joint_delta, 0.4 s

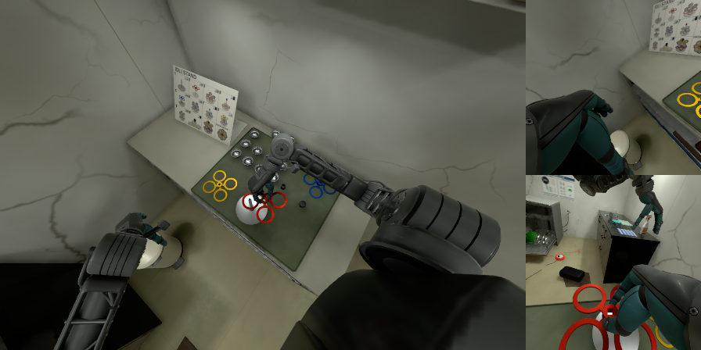R joints -7 33 0 119 74 -94 -35, 341 -218 1035, -31 14 -94, 42 91 0, 13, tips 15 25 124, 16 60 126, 6 44 63, -10 43 56. L joints 49 37 -61 115 28 -87 63, 526 102 1107, 0 0 -100, -100 0 0, 96, tips 15 12 123, 21 -106 124, 4 -106 125, -13 -107 122. Torso joints 529. Base. Camera 201 -48 1673, 29 -35 -89, -76 -65 0

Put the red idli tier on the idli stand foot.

R634475404384490487467487t501517496i503483494m500500500r500500500 L499500500500500500500500 B500500500
